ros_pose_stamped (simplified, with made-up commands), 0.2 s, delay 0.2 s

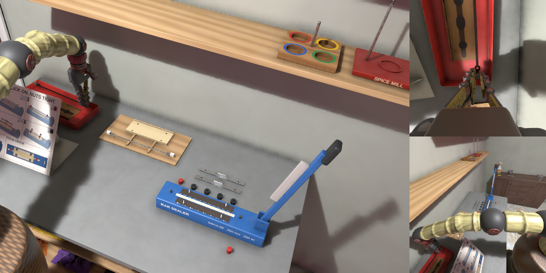R 811 255 73, 0 -1 -100, 100 -3 0, 11. Base. Camera -146 -684 1081, 69 25 -68, 42 -90 9
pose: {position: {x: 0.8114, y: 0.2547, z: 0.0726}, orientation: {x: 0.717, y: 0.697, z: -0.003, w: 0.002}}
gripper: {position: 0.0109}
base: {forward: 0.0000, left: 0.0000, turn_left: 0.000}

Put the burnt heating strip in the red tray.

pose: {position: {x: 0.8118, y: 0.2530, z: 0.0276}, orientation: {x: 0.717, y: 0.697, z: -0.004, w: 0.001}}
gripper: {position: 0.0259}
base: {forward: 0.0000, left: 0.0001, turn_left: 0.000}
